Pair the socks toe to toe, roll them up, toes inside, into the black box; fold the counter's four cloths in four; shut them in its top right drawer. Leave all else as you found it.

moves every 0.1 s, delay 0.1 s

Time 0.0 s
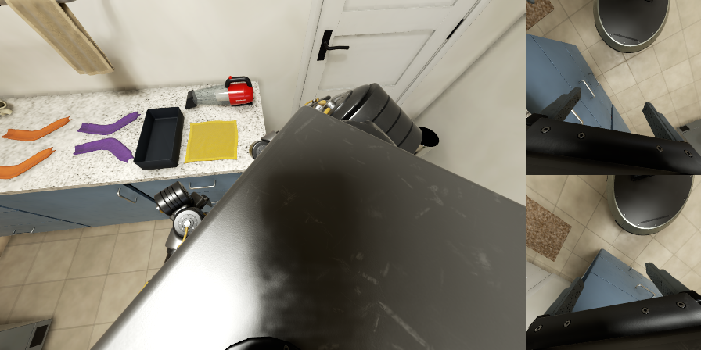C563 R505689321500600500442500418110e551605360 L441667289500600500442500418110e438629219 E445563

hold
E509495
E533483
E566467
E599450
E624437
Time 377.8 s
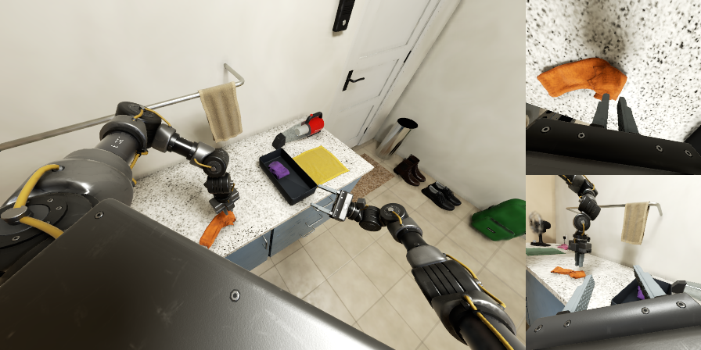C552 R553647340409491542542462583069e607615258 L465676334499600500575501566016e416571347 E525552

L495501495500497500500
L491502490500494500500
L488502487500493500500
L486503486500493500500
L484503484500492500500
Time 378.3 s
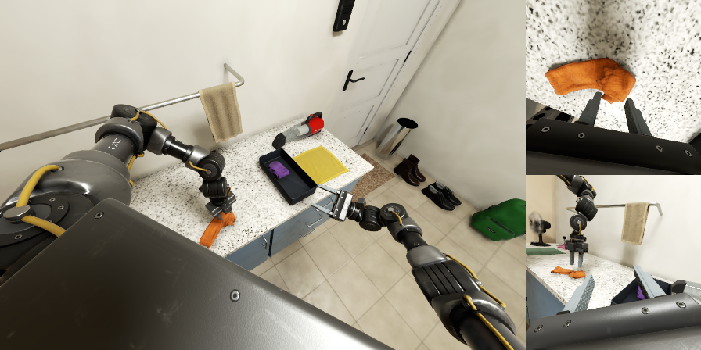C552 R553647340409491542542462583069e607615258 L460677330499600500570501572042e412572345 E525552

L484503484500491500500
L484503483500490500500
L483504481500490500500
L482505480500490500500
L482506480500491500500
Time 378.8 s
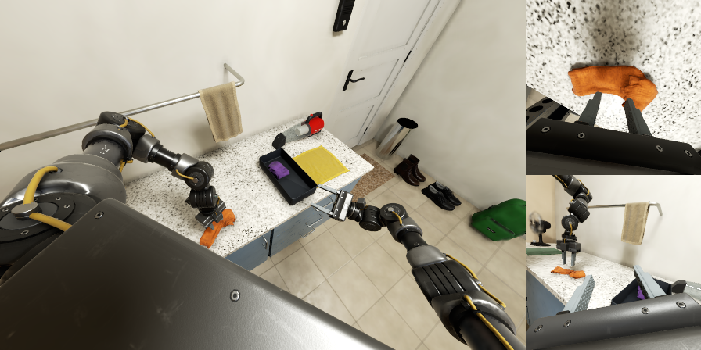C552 R553647340409491541542462583069e607615258 L452679321499600500556501583042e404575341 E525552

L484509480500493500500e487505491
L486511481500495500500
L488512481500496500500
L489512483500497500500
L492514489500498500500
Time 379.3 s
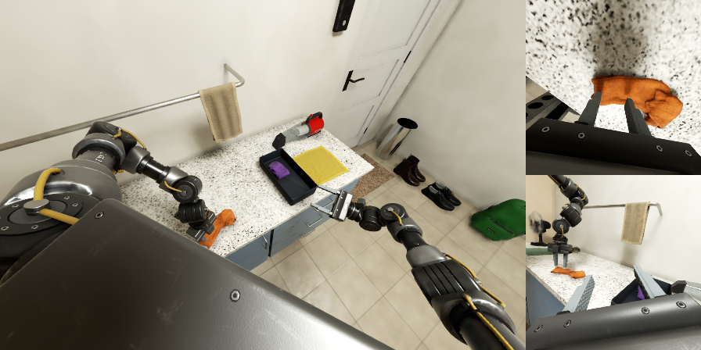C552 R553647340409491542542462583069e607615258 L444685311499600500546501589042e397579336 E525552

L496516496
L500517499
L501516500
L500510500
hold
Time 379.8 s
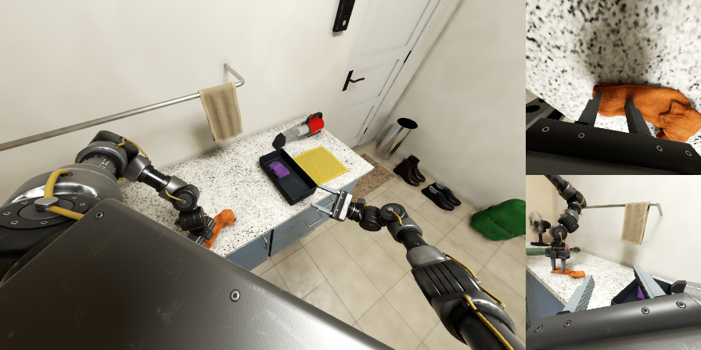C552 R553647340409491542542462583069e607615258 L443693309499600500545501589042e397584333 E525552

L500502500
hold
L500502500500500500492
hold
L501502501
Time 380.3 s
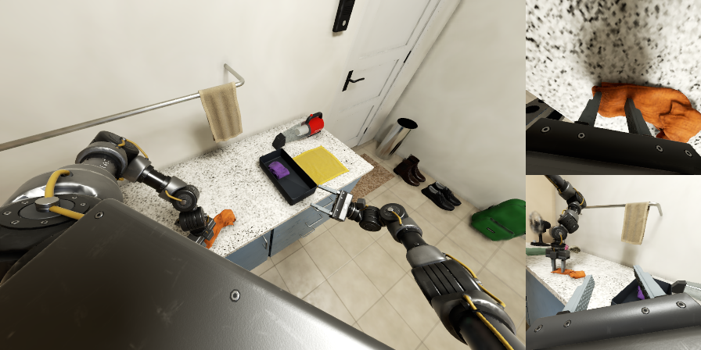C552 R553647340409491542542462583069e607615259 L443693309499600500545500589040e397584333 E525552

L501502502500500500492
L501502503
L501502502500500499492
L501501502
L501501502500500500492
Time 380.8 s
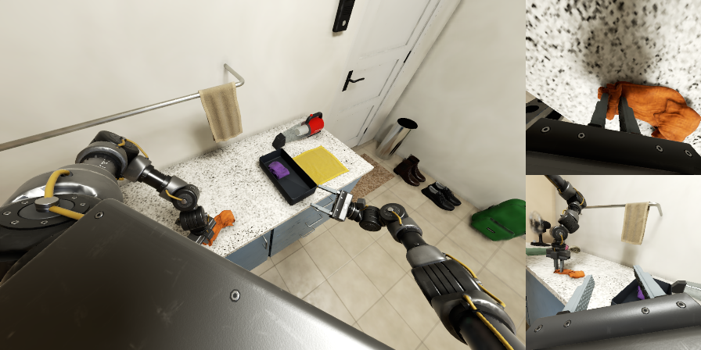C552 R553647340409491542542462583069e607615259 L443693310500600500545500589019e397584333 E525552

L501501503
L501501502500500500495
L501501502
L501501502500500500497
hold
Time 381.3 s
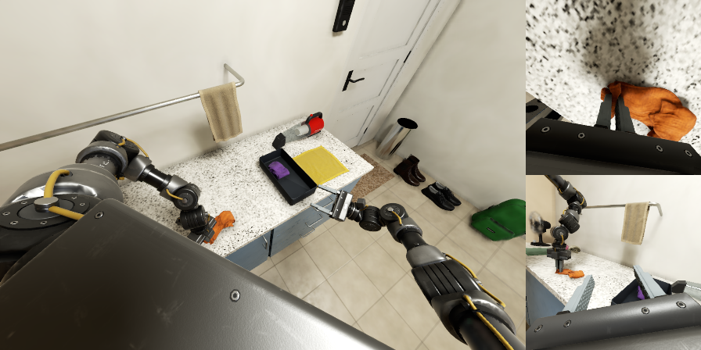C552 R553647340409491542542462583069e607615259 L443693310499600500545500589007e397584333 E525552

L501501501500500500497
hold
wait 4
L503494505501501499500
L505486510502501499500
L506481513502502499500e499486506
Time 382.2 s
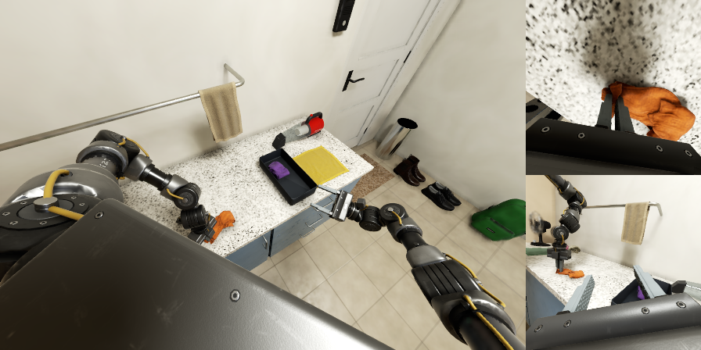C552 R553647340409491542542462583069e607615259 L444692311500600500546500589007e397584333 E525552

L505480514502502499500e500485506
L506479513502502499500e499486505
L506478513503502499500e497485505
L506477515503502498500
L507476516503503498500
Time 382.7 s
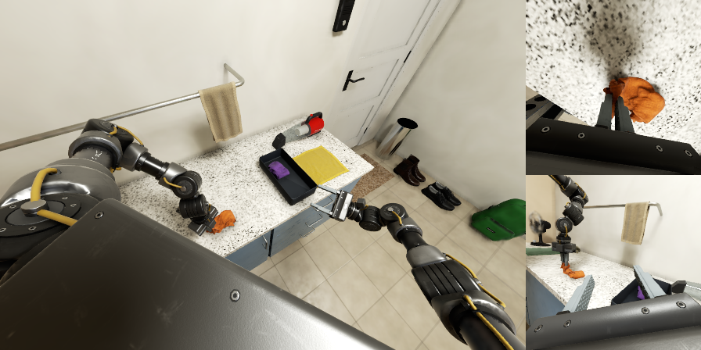C552 R553647340409491541542462583069e607615258 L447681318502600504549495587007e396576336 E525552

L508475517502504499500
L509475518502505500500
L510474521502506500500
L511474522502507500500
L511473522501507500500
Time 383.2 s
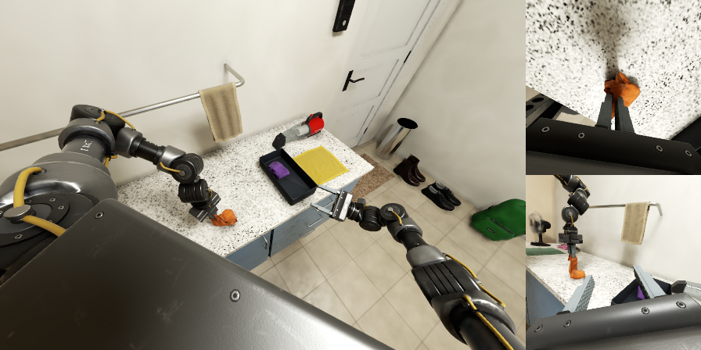C552 R553647340409491542542462583069e607615258 L451667328505600509555490583007e396567338 E525552

L511473521501507499500
L511473521502507499500e504480505
L510474521502507500500e505480506
L510475521502507500500e505481505
L510475521501508500500e503484503
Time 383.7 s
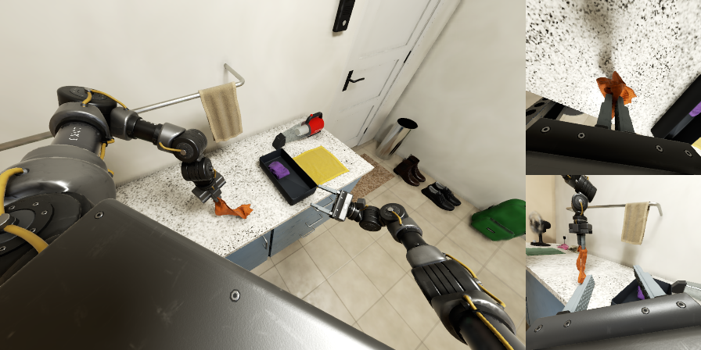C552 R553647340409491542542462583069e607615258 L457653340507599511566487574007e398557341 E525552

L510476520501508500500e503485503
L510478518502509500500
L509479517502509500500
L508480516501508500500
L508481515501508500500
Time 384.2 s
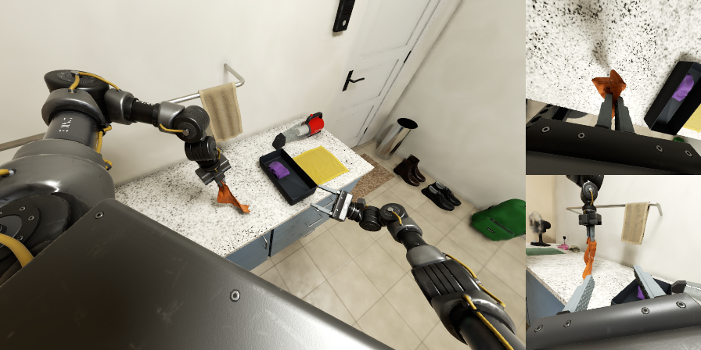C552 R553647340409491542542462583069e607615258 L462641350509599512576486563007e400549343 E525552

L508482515502508500500
L507483514502507500500
L506484513501506500500
L504490507501504500500
hold
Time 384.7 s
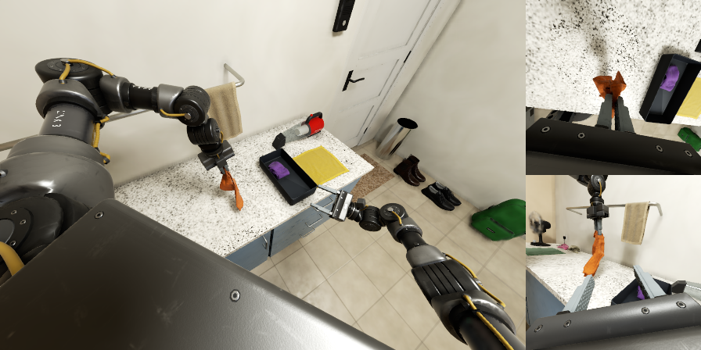C552 R553647340409491542542462583069e607615258 L465631357510599513584484552007e401544344 E525552

hold
L500500500
hold
hold
hold
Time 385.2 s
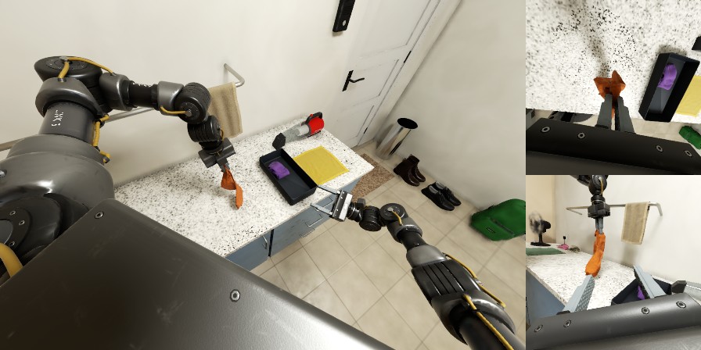C552 R553647340409491542542462583069e607615258 L466631358510599514585484551007e402544344 E525552

hold
hold
hold
hold
hold
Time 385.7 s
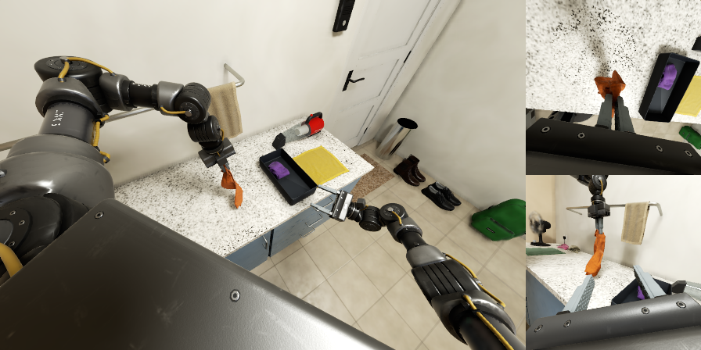C552 R553647340409491542542462583069e607615258 L466631358510599514585484551007e402544344 E525552

hold
hold
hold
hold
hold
